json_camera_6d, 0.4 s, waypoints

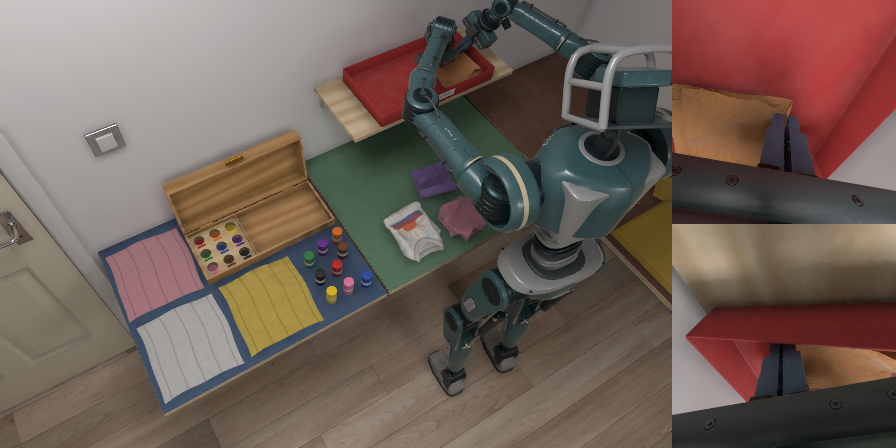R 401 -566 1789, -45 37 81, 47 87 -13, 2. L 320 -522 1764, 9 13 99, -47 -87 15, 3. Base. Camera 1570, 2 -54 -84
{"right": {"position": [0.401, -0.566, 1.789], "rotation": [0.756, -0.323, 0.570, 0.472, 0.872, -0.132], "gripper": 0.002}, "left": {"position": [0.320, -0.522, 1.764], "rotation": [-0.881, 0.473, 0.016, -0.465, -0.872, 0.152], "gripper": 0.003}, "base": [0.000, 0.000, 0.000]}

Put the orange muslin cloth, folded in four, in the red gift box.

{"right": {"position": [0.393, -0.580, 1.801], "rotation": [0.756, -0.324, 0.568, 0.471, 0.873, -0.128], "gripper": 0.000}, "left": {"position": [0.312, -0.536, 1.775], "rotation": [-0.881, 0.473, 0.015, -0.466, -0.872, 0.150], "gripper": 0.004}, "base": [0.000, 0.000, 0.000]}
